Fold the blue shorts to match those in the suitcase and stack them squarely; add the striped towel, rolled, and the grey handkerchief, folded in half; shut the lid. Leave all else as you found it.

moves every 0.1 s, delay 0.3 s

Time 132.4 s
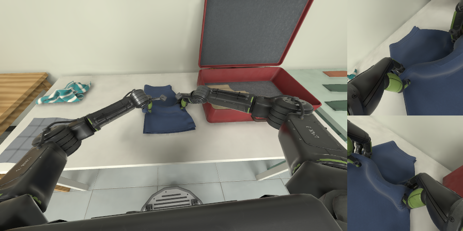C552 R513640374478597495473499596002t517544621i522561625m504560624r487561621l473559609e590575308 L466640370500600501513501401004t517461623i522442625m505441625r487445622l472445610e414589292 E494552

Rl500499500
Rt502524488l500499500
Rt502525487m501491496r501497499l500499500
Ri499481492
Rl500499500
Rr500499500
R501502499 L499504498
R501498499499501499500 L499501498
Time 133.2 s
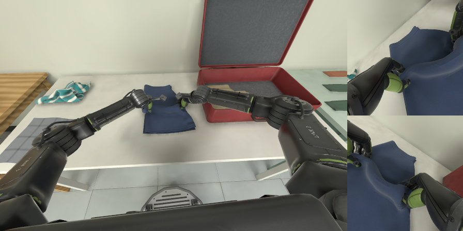C552 R513640374478597495474499596001t518544621i523561625m505560625r488558620l472557609e590575308 L466640370500600501513501401004t517461623i522442625m505441625r487445622l472445610e414589292 E494552

R502493499m500490496r500499500 L499496498499501500500r500502499
R503486499500501499500i497480492 L498488499498503500500i497520492m500510496
R503480499500502500500r500499500 L498481499499503500500
R503477499500502500500r500499500 L499478498500502500500l500501500
R503477498r500499500 L499478498
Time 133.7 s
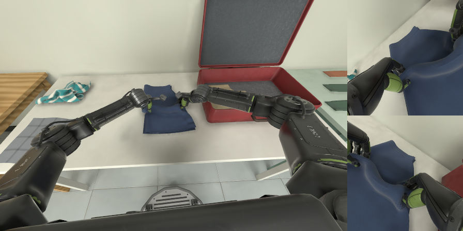C552 R514638373479598494475500597001t518544621i522561625m505559625r488558620l472557609e591574307 L466638370500600499511499401003t516460623i520441625m504442625r487446622l472445610e413588292 E494552

R502478499500501499500t503525486i500479492r500499500 L499479499500501500500m501509496r501502500
R501479499r500498500 L499478500500501500500
R501478499500501500500l500499500 L499478500499502500500
R501478498500501500500t502526486m500491496 L499479499
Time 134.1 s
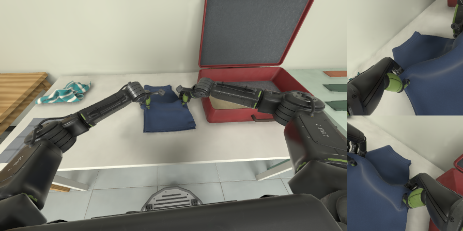C552 R515630373479598495477500597001t517544621i520561625m504559624r488557620l472557609e593571307 L466630369500600500509500400002t516460623i516441625m504443625r487446622l472446610e412585293 E494552

R501478498500501499500r500498499e501487502 L499478499500501500500
R500478498500501499500 L499478499
R500479499500501499500i498478491 L499478500500501500500
R501480499 L499480500500501500500e499488504
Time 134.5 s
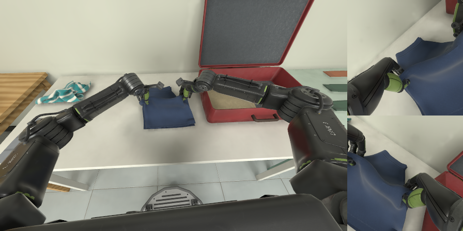C552 R516620373480598495479501598000t517544621i522561626m504558624r488555620l472556609e595565307 L466620369500600499506499400002t516460623i516441625m504443625r488447622l472446609e410580294 E494552

R500483498500501500500 L500483500500501500500
R500488498 L500487499
R500493499
hold
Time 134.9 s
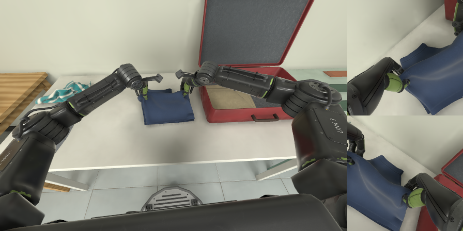C552 R516612373480598495480501598000t516545621i518561626m504558624r488554620l472556609e595561307 L465612370500600499505499400002t516460623i516441625m504443625r488447622l472446609e410576295 E494552

L499499499
hold
hold
hold
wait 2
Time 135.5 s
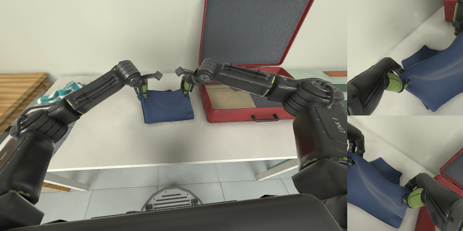C552 R516610373480598495481501598000t516545621i518561626m504558624r488554620l472556609e595561308 L465611370500600499505499400002t516460623i516441625m504443625r488447622l472446609e410575295 E494552

R501499499
L500498499
R501494498 L500493499
R501488498500501499500 L499487499
R501479499501501499500 L499479499
R501474500501501499500 L499473500501500500500
R502470500 L499470500
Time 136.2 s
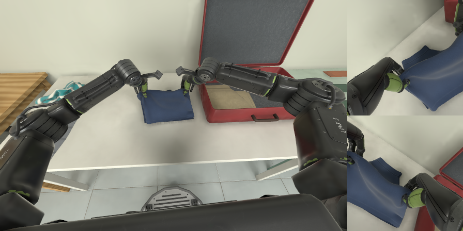C552 R516608372481598495481501598000t516545621i518561626m504558624r488554620l472556609e596560307 L465609370500600499505499400002t516460623i516441625m504443625r488447622l472446609e410574296 E494552

R502470500500501499500 L499470500
R502470500e498484502 L498469501
R501471500501501499500e497483501 L498470501500501501500
R502470501501501498500 L498470501
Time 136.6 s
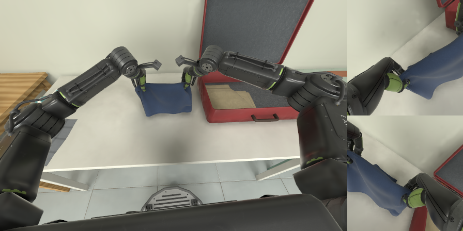C552 R517597373481598496483500598000t516545621i518561626m504558624r488554620l472556609e596555308 L465597370500600500504500400002t516459623i516441625m504443625r488447622l472446609e410569297 E494552

R502471500 L498470501
R501470501500501499500 L499469501t503468483
R501470502m501491496 L499470502500501501500
R501470502500501500500 L498470503501501502500e505481504
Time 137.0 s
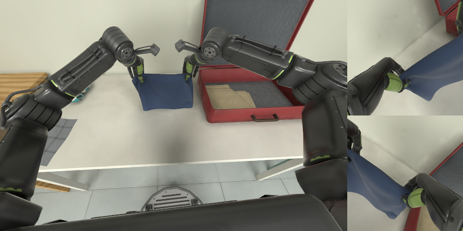C552 R517584373483598497483500599000t516545621i518561626m504558624r488554620l472556609e595548308 L465584371500600500503500400002t517459623i516441625m505443625r488447622l472446609e412563299 E494552

R501470503 L498470503501501502500e507479505
R501470503l500499500e495494501 L499469502500501502500e508480504
R501469504e492484501 L499469503i503521491e509480504
R501471504 L498470504500501501500
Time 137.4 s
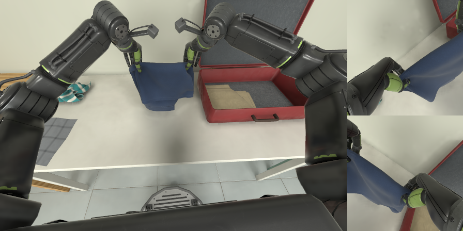C552 R517573374483598497484500599000t516545621i518561626m504558624r488554620l472556609e593544309 L465573372498600500502501400002t517459623i516441625m505443625r488447622l472446609e413557301 E494552

R501469504 L498470504500501502500
R500470504500501499500 L498470504
R500471505 L499471504500501502500
R500475504 L499475503
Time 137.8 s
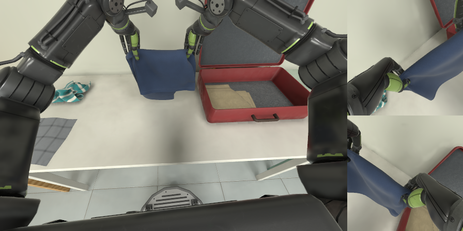C552 R517559376483598497484500599000t516545621i518561626m505558624r488554620l472555609e589536309 L465559375496600500500500400002t517459623i516441625m504443625r488447622l472446609e418546303 E494552

R501481502 L499481502
R500488501 L498488501
hold
hold
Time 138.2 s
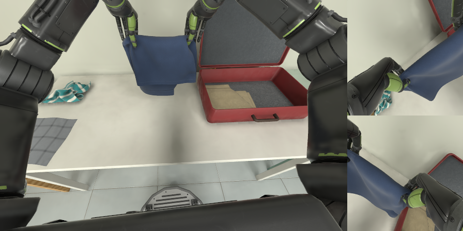C552 R517550378483599497485500599000t516545621i518561626m505558624r488554620l472555609e585532310 L465550376495600500499500400002t517459623i516441625m504443625r488447622l472446609e422540303 E494552

hold
hold
L499499499
hold
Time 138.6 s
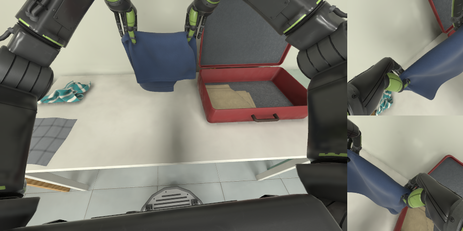C552 R517548378483599497485500599000t516545621i518561626m505558624r488554620l472555609e584531310 L465548376495600500499500400002t517459623i516441625m505443625r488447622l472446609e423538303 E494552

hold
hold
hold
hold
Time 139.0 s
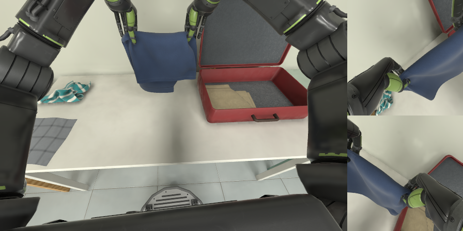C552 R517548378483599497485500599000t516545621i518561626m505558624r488554620l472555609e584531310 L465548376495600500499500400002t517459623i516441625m505443625r488447622l472446609e423538303 E494552

hold
hold
hold
hold
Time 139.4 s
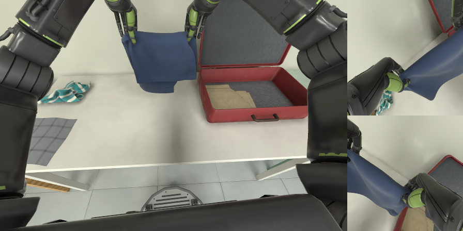C552 R517548378483599497485500599000t516545621i518561626m505558624r488554620l472555609e584531310 L465548376495600500499500400002t517459623i516441625m505443625r488447622l472446609e423538303 E494552

hold
hold
hold
hold
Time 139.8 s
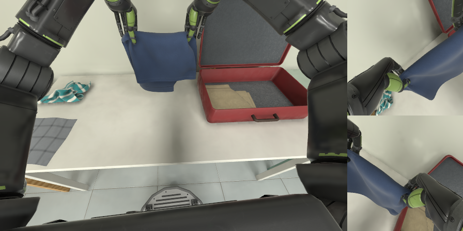C552 R517548378483599497485500599000t516545621i518561626m505558624r488554620l472555609e584531310 L465548376495600500499500400002t517459623i516441625m505443625r488447622l472446609e423538303 E494552

hold
hold
hold
hold
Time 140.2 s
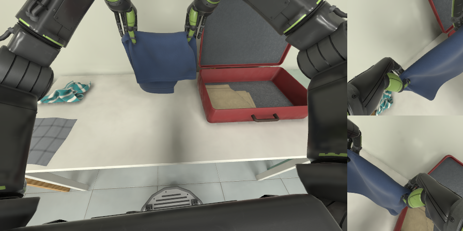C552 R517548378483599497485500599000t516545621i518561626m505558624r488554620l472555609e584531310 L465548376495600500499500400002t517459623i516441625m505443625r488447622l472446609e423538303 E494552

hold
hold
hold
hold
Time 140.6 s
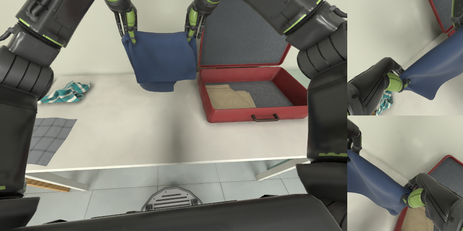C552 R517548378483599497485500599000t516545621i518561626m505558624r488554620l472555609e584531310 L465548376495600500499500400002t517459623i516441625m505443625r488447622l472446609e423538303 E494552

hold
hold
hold
hold
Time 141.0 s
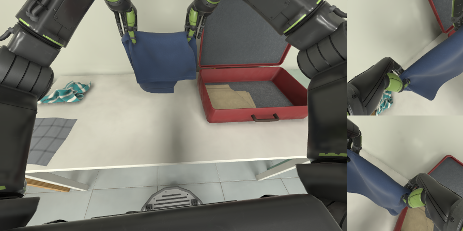C552 R517548378483599497485500599000t516545621i518561626m505558624r488554620l472555609e584531310 L465548376495600500499500400002t517459623i516441625m505443625r488447622l472446609e423538303 E494552

hold
hold
hold
hold
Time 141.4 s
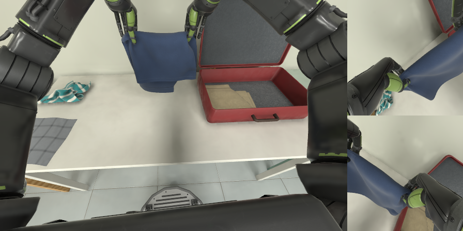C552 R517548378483599497485500599000t516545621i518561626m505558624r488554620l472555609e584531310 L465548376495600500499500400002t517459623i516441625m505443625r488447622l472446609e423538303 E494552

hold
hold
hold
hold
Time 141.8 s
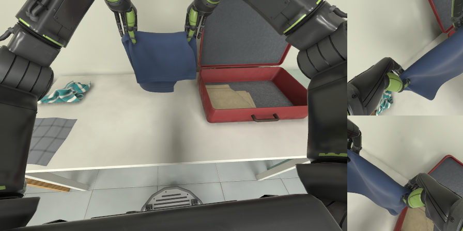C552 R517548378483599497485500599000t516545621i518561626m505558624r488554620l472555609e584531310 L465548376495600500499500400002t517459623i516441625m505443625r488447622l472446609e423538303 E494552

hold
hold
hold
hold
hold
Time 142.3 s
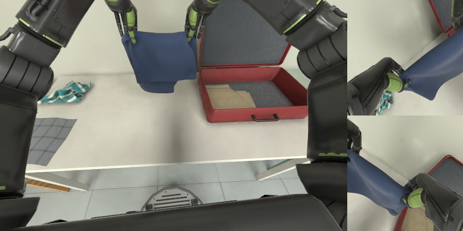C552 R517548378483599497485500599000t516545621i518561626m505558624r488554620l472555609e584531310 L465548376495600500499500400002t517459623i516441625m505443625r488447622l472446609e423538303 E494552

hold
hold
R501496499e500496500 L499496499e500496500
R501489499e500489500 L499489499e500489500
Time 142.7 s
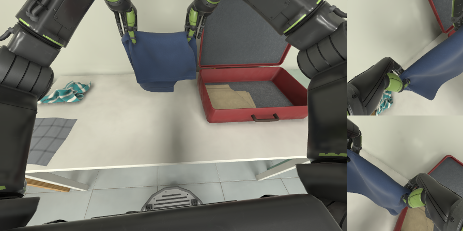C552 R517548378483599497485500599000t516545621i518561626m505558624r488554620l472555609e584531310 L465548376495600500499500400002t517459623i516441625m505443625r488447622l472446609e423538303 E494552

R501480499e499482500 L499480499e500482500
R501477499e499479500 L498477498e500478500
R500479499e499480500 L498479498e500480500
R500486499e499487501 L499486499e501487500
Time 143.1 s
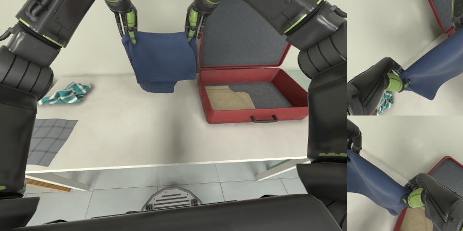C552 R517548378483599497485500599000t516545621i518561626m505558624r488554620l472555609e584532310 L465548376495600500499500400002t517459623i516441625m505443625r488447622l472446609e423539303 E494552

R501494500500501500500e498495501 L499494499
hold
R501500499
hold
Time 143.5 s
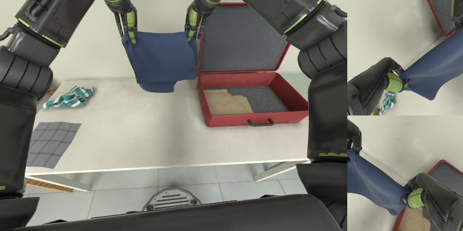C552 R517548378483599497485500599000t516545621i518561626m505558624r488554620l472555609e584530310 L465548376495600500499500400002t517459623i516441625m505443625r488447622l472446609e423538303 E494552

hold
hold
B501495500
B503487499
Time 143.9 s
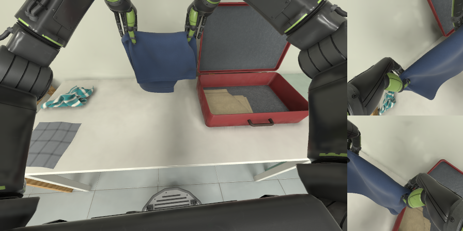C552 R517548378483598497486500599000t516545621i518561626m505558624r488554620l472555609e584530310 L465548376495600500499500400002t517459623i516441625m505443625r488447622l472446609e423538303 E494552

B504478498
B506471497
B508463497
B509456497
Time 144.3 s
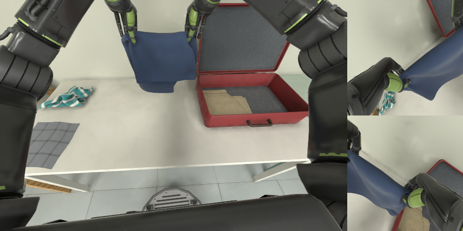C552 R517548378483599497486500599000t516545621i518561626m505558624r488554620l472555609e585530310 L465548377496600500499500400002t517459623i516441625m505443625r488447622l472446609e423538303 E494552

B510450496
B511445496
B511442496
B512440495
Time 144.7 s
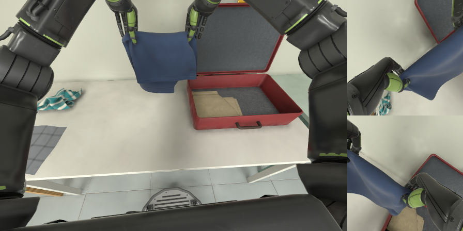C552 R517548379483599497486500599000t516545621i518561626m505558624r488554620l472555609e582530309 L465548377495600500499500400002t517459623i516441625m505443625r488447622l472446609e421538303 E494552

B513438495
B513438495
B512438495
B511441495
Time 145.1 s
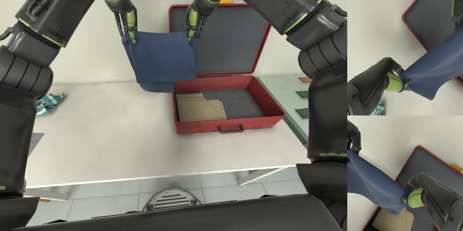C552 R517548378483598497486500599000t516545621i518561626m505558624r488554620l472555609e584530310 L465548376495600500499500400002t517459623i516441625m505443625r488447622l472446609e423538303 E494552

B511444496
B511449496
B509454496
B508460497
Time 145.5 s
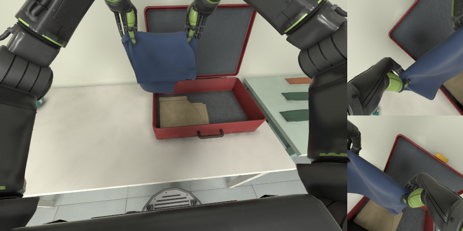C552 R517548378483598497486500599000t516545621i518561626m505558624r488554620l472555609e584530309 L465548376495600500499500400002t517459623i516441625m505443625r488447622l472446609e422538303 E494552

B507468498
B505476498
B503484499
B501492500
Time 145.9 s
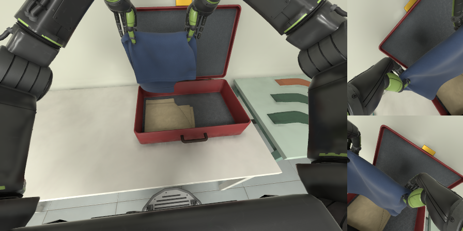C552 R517548378482598497486500599000t516545621i518561626m505558624r488554620l472555609e583530309 L464548376495600500499500400002t517459623i516441625m505443625r488447622l472446609e421538303 E494552

hold
hold
hold
hold
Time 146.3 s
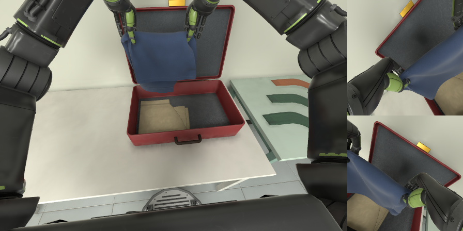C552 R516548378483598497486500599000t516545621i518561626m505558624r488554620l472555609e583530309 L464548376495600500499500400002t517459623i516441625m505443625r488447622l472446609e421538303 E494552

hold
hold
hold
hold
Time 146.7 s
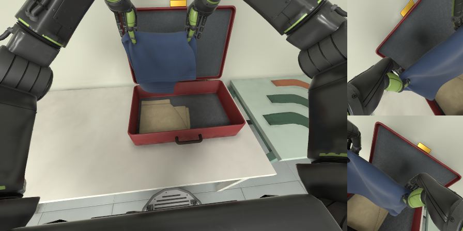C552 R517548378483598497486500599000t516545621i518561626m505558624r488554620l472555609e584530310 L465548376495600500499500400002t517459623i516441625m505443625r488447622l472446609e423538303 E494552

R499499498 L499499498
hold
hold
hold
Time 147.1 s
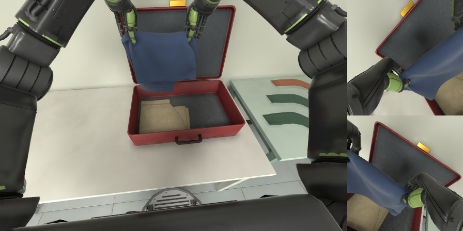C552 R517548378483598497486500599000t516545621i518561626m505558624r488554620l472555609e584530310 L465548376495600500499500400002t517459623i516441625m505443625r488447622l472446609e423538303 E494552

hold
R499500503 L498500502
R497503508501499500500 L496502505501500501500
R494507513501498501500 L495506509501499502500
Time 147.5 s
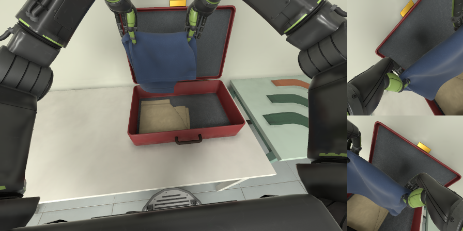C552 R517548378483598497486500599000t516545621i518561626m505558624r488554620l472555609e584530310 L465548376495600500499500400002t517459623i516441625m505443625r488447622l472446609e423538303 E494552

R493509516502498501500 L494510512502499502500
R494512517502499501500 L494512513502499502500
R494513515502499501500 L494513512502499503500
R495515513502498501500 L496515510503500503500i504522491
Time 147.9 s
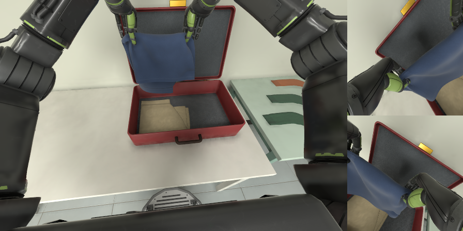C552 R515551384482598498484499599000t516545621i518561626m505558624r488554620l472555609e581532311 L463551381493600501499501400002t518459623i516441625m505443625r488447622l472446609e424540304 E494552

R496516512503498501500 L497516509503500503500
R497518509503499501500 L498518508503499502500
R498519507503499501500 L499520506t500468483m500510496
R500521505 L499521505502500500500
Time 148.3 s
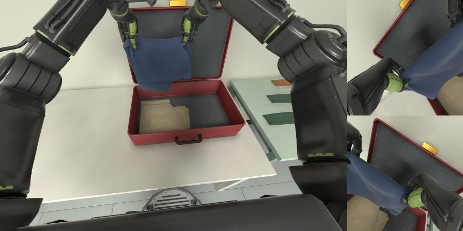C552 R513558391481598501481496598000t516545621i518561626m504558624r488554620l472555609e578537313 L461558386489599505500505400002t520459623i521440626m505443625r488447622l472446609e424543304 E494552

R500521504502500501500 L499521505503500500500r500501499l501501500
R499520505503501501500e501510501 L499520505503500500500i498523490
R499520507503500500500e499509501 L499519507503500500500
R499519508503500500500 L499519508503500500500r500501500
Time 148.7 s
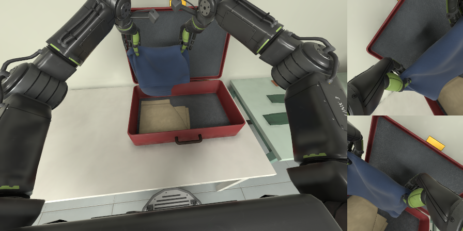C552 R512568394480598503480492598000t516545621i518561626m504558624r488554620l472555609e579543314 L461568390488599508501508400001t521458623i522440626m505444625r488448622l472446610e423549304 E494552

R499519509503500501500 L499519509503500500500
R499520506503500501500 L499521506503500500500
R500520502504500501500 L500520502504500500500
R501519494506501501500 L500519494506500500500
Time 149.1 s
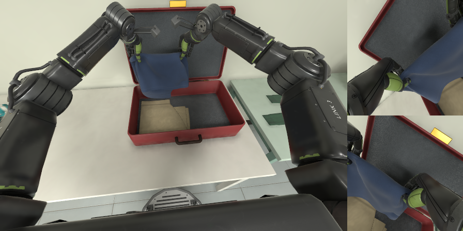C552 R512576398479598507480489597000t516545621i518561626m504558624r488554620l472555609e579546314 L460576393487599511501511401000t520458623i516440626m504444625r488449621l473447609e423553305 E494552

R502517486507501501500 L501517486507500500500e483517492
R502516481508500502500e521511492 L501516481508500500500e479517489
R502514480508500502500 L501515480509500500500e481517489
R502511483507500502500 L501511483507500499500
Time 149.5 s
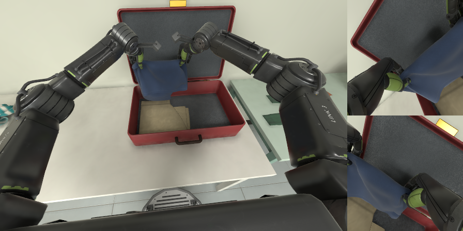C552 R512586397478596515481480596000t516545621i518562626m504558625r488554620l472555609e584553313 L460586393487597520500520402000t520458623i516440626m504444625r488449621l473447609e418562302 E494552

R501507488505500501500 L501507488505500499500
R500503493 L500503494
hold
hold
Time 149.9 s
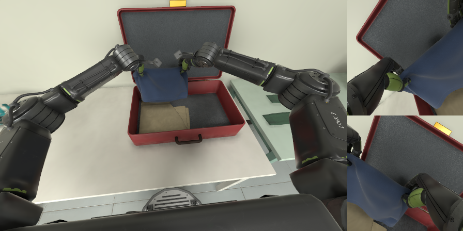C552 R513592392476594526481470593000t516545621i518562626m504558625r488554620l472555609e592557310 L461591387488594530500531405000t520457623i516440626m504444625r488449621l473447609e411568298 E494552

hold
hold
hold
L500499498
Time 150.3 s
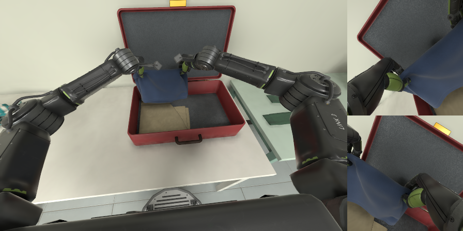C552 R513592391476594526481469593000t516545621i518562626m504558625r488554620l472555609e592557309 L461592386488594531500531405000t520457623i516440626m504444625r488449621l473447609e410568298 E494552

hold
hold
hold
hold
hold
